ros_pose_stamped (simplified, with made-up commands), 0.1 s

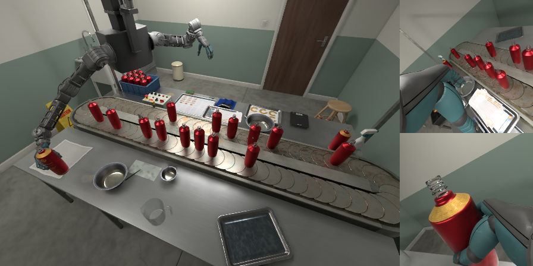R 216 -809 1011, 83 28 -47, 33 -95 1, 70, tips 15 6 124, 20 89 125, 3 92 125, -13 91 121. L 427 387 1349, 0 0 -100, -100 0 0, 96, tips 15 12 123, 21 -106 124, 4 -106 125, -13 -107 122. Base. Camera 1302 -687 1837, -47 54 -70, 76 65 -1
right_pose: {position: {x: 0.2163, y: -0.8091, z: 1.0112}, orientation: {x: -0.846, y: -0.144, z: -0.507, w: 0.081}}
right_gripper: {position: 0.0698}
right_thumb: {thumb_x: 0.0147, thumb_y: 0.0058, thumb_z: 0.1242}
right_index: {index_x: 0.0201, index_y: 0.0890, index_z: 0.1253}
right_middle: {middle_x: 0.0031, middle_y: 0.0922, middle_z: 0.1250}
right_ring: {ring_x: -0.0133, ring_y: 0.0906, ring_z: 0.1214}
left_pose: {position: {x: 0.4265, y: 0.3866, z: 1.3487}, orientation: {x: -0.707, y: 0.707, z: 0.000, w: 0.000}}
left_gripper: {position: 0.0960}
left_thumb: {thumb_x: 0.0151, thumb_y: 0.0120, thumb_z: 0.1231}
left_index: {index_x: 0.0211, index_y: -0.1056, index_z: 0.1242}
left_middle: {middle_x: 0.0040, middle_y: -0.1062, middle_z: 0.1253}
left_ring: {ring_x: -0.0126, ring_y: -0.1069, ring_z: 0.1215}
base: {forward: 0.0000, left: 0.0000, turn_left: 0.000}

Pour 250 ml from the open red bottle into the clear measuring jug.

right_pose: {position: {x: 0.2162, y: -0.8104, z: 1.0134}, orientation: {x: -0.846, y: -0.144, z: -0.506, w: 0.080}}
right_gripper: {position: 0.0552}
right_thumb: {thumb_x: 0.0187, thumb_y: 0.0405, thumb_z: 0.1185}
right_index: {index_x: 0.0200, index_y: 0.0722, index_z: 0.1245}
right_middle: {middle_x: 0.0040, middle_y: 0.0820, middle_z: 0.1243}
right_ring: {ring_x: -0.0125, ring_y: 0.0849, ring_z: 0.1214}
left_pose: {position: {x: 0.4265, y: 0.3861, z: 1.3484}, orientation: {x: -0.707, y: 0.707, z: 0.000, w: 0.000}}
base: {forward: 0.0040, left: 0.0012, turn_left: 0.000}
